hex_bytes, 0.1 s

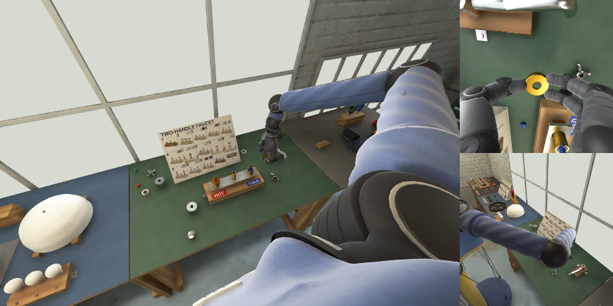R 214 777 722, -1 100 1, 41 1 -91, 31, tips 0 -28 158, 15 26 160, -15 25 160. Base. Camera 842, 0 71 70, 100 0 0

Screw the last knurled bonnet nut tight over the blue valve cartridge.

75D8847398087EF5F0E53800800800800800800800800800800800800
